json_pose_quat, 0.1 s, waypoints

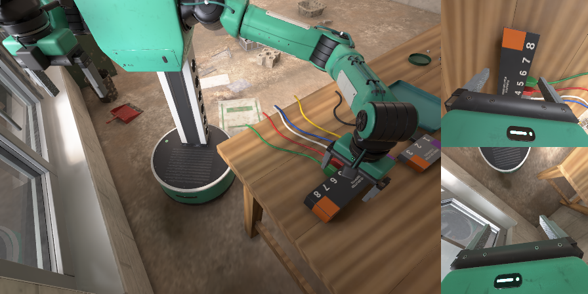R 501 19 326, 0 0 -100, 0 100 0, 110. L 535 641 79, 0 0 -100, -73 -69 0, 110. Camera 852 408 603, -60 -15 -78, -13 99 -9
{"right": {"position": [0.501, 0.019, 0.326], "rotation": [0.001, 0.000, -1.000, 0.001], "gripper": 0.110}, "left": {"position": [0.535, 0.641, 0.079], "rotation": [0.002, -0.918, 0.396, -0.001], "gripper": 0.110}}

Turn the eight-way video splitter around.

{"right": {"position": [0.501, 0.018, 0.326], "rotation": [0.001, 0.000, -1.000, 0.000]}, "left": {"position": [0.537, 0.640, 0.033], "rotation": [0.002, -0.919, 0.395, 0.000]}}
